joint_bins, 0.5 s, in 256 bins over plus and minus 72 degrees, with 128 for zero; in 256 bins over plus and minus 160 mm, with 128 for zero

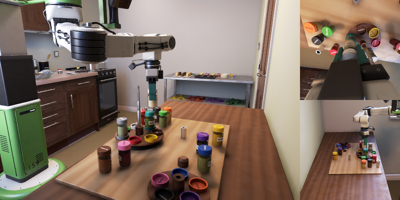R joints 42 81 -92 119 -99 93 -126, 680 109 190, 1 0 -100, 38 -92 0, 41. Torso joints 482. Base. Camera 1017 -684 386, -39 89 -24, 92 40 -1

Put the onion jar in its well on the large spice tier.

139 121 111 147 113 123 120 85 128 128 128 128
